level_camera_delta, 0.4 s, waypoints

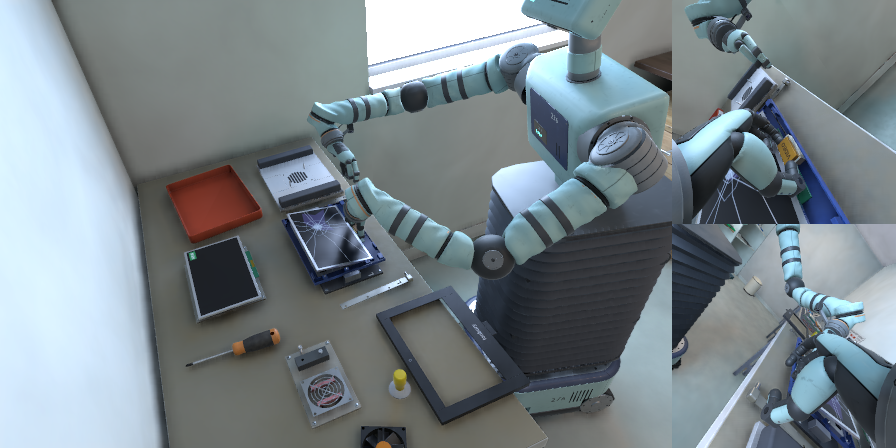R -18 745 1083, 12 96 -26, 39 -29 -87, 23, tips 14 15 90, 13 64 92, 5 36 62. L -15 776 906, -1 100 2, 37 3 -93, 14, tips 14 -20 90, 14 -57 92, 5 -37 58. Base. Camera 797, -5 64 77, 100 8 0

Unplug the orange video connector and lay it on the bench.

R499501500t501499500i501500500m500500500 L500494501500500500486t501491498i502510496m500500497 B500500500
